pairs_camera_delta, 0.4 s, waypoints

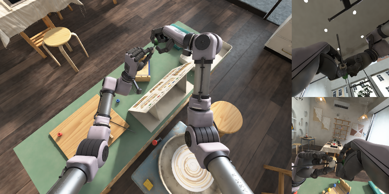R 36 -221 601, -66 23 71, -44 -89 -12, 5, tips 15 32 109, 22 61 110, 5 44 74, -11 40 66, -27 38 59. L 17 -195 589, 75 -66 1, 24 29 92, 9, tips 15 -28 124, 21 -58 126, 5 -45 62, -12 -43 56, -28 -40 51. Base. Head 0 65. Camera 806, 0 -43 -90

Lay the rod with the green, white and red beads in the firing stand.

R: position x=-3 y=+0 z=+3 rotation rx=+0.0 ry=+0.0 rz=-0.1 thumb thumb_x=+0 thumb_y=+0 thumb_z=+0 index index_x=+0 index_y=+0 index_z=+0 middle middle_x=+0 middle_y=+0 middle_z=+0 ring ring_x=+0 ring_y=+0 ring_z=+0 little little_x=+0 little_y=+0 little_z=+0 | L: position x=+0 y=+0 z=+0 grip=-9 thumb thumb_x=+3 thumb_y=-12 thumb_z=-3 index index_x=-1 index_y=+11 index_z=-4 middle middle_x=+0 middle_y=+0 middle_z=+0 ring ring_x=+0 ring_y=+0 ring_z=+0 little little_x=+0 little_y=+0 little_z=+0 | base forward=+0 left=+0 turn_left=+0.0
